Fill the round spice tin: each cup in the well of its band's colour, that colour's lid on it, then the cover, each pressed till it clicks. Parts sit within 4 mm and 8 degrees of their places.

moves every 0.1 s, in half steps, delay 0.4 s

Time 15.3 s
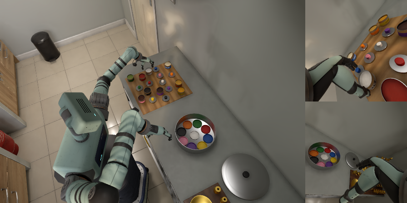C556 R490720345500600499600500491081t513490603i518589604m503590605e449670274 L469794525500600500403500474065t513499605i518422605m504422605e395770473

L497514498t500497500i500504500m500504500
L497506498t500493500i500509500m500510500
Lt500490500i500512500m500512500
Lt500490499i500504500m500511500
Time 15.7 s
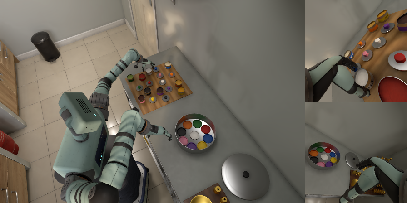C556 R490720345500600499600500491081t513490603i518589604m503590605e449670274 L469800525500600500403500474062t513499605i518424605m504424605e396773472

Lt500502500m500500499
Lt500496500i500503500m500500499
Lt500490499i500507499m500502499
Lt500486499i500508499m500504500
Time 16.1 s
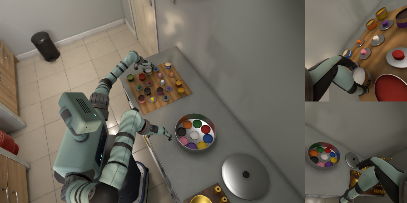C556 R490720345500600499600500491081t513490603i518589604m503590605e449670274 L469802525500600500403500474047t513492605i518433605m504433605e396773471

hold
Lt501486499i499510499m500506499
hold
hold
